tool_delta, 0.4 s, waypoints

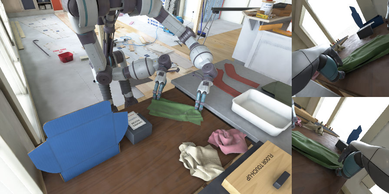R 98 700 908, -15 90 -41, -30 -44 -85, 25, tips 22 35 153, 30 80 155, 6 81 154. L 341 703 819, -15 89 -42, 29 45 84, 25, tips 21 -35 153, 30 -81 155, 6 -81 154. Base. Camera 736, 2 61 79, 100 -3 0

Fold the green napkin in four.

R500485487500500500499t500500500i500500500m500501501 L500514487500500500501t500500500i500501500m500500500 B500500500
